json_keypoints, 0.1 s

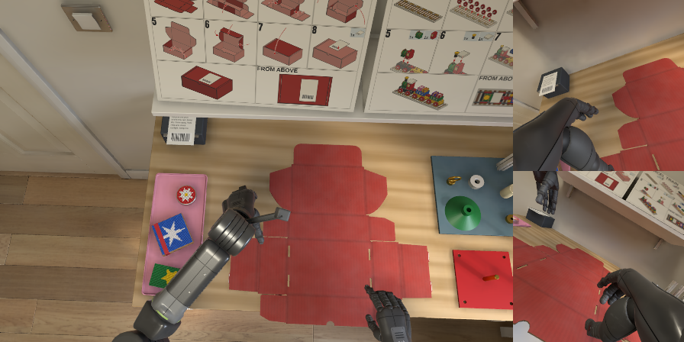R 452 16 62, 36 28 -89, 88 22 42, 47, tips 15 21 124, 21 97 126, 4 70 125, -12 75 122, -27 78 110. L 586 340 154, -7 -28 -96, -89 -41 19, 96, tips 15 12 123, 21 -104 125, 4 -106 125, -13 -107 122, -28 -104 102. Base. Camera 358 275 1163, 32 9 -94, 25 -97 -1
{"right": {"points": [408.6, -17.9, 169.1, 422.3, 8.5, 48.1, 481.3, 23.1, 76.6], "thumb": [15.3, 21.2, 124.4], "index": [20.8, 96.9, 125.8], "middle": [3.7, 69.6, 125.4], "ring": [-12.4, 75.0, 121.8], "little": [-27.4, 78.2, 109.5]}, "left": {"points": [594.1, 374.1, 268.6, 534.1, 316.0, 164.7, 637.4, 364.1, 142.9], "thumb": [15.0, 12.3, 123.0], "index": [20.8, -103.8, 124.8], "middle": [4.5, -105.9, 125.5], "ring": [-12.6, -106.9, 121.5], "little": [-28.2, -104.4, 102.2]}, "base": [0.0, 0.0, 0.000]}

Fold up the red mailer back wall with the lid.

{"right": {"points": [356.1, -8.8, 155.3, 389.5, 29.2, 42.1, 439.4, 40.9, 78.0], "thumb": [15.3, 23.3, 124.8], "index": [20.8, 93.0, 125.4], "middle": [3.7, 70.5, 124.9], "ring": [-12.4, 71.1, 121.8], "little": [-27.4, 74.2, 109.5]}, "left": {"points": [593.7, 388.9, 270.9, 544.7, 311.1, 174.5, 641.5, 369.4, 148.1], "thumb": [15.0, 12.0, 123.1], "index": [20.8, -105.7, 124.6], "middle": [4.5, -105.8, 125.4]}, "base": [0.1, -0.1, 0.000]}
